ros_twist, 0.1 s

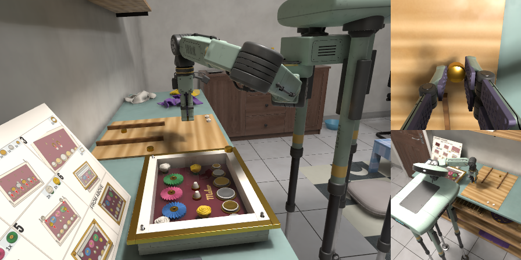R 580 -62 114, 1 -1 -100, 5 100 -1, 23. Base. Camera 621 828 383, -7 -93 -35, -99 9 -5

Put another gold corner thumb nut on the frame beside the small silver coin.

twist: {linear: {x: -0.031, y: 0.143, z: 0.000}, angular: {x: -0.03, y: -0.03, z: 0.68}}
gripper: {position: 0.000}
cmd_vel: {linear: {x: 0.000, y: 0.000}, angular: {z: 0.00}}
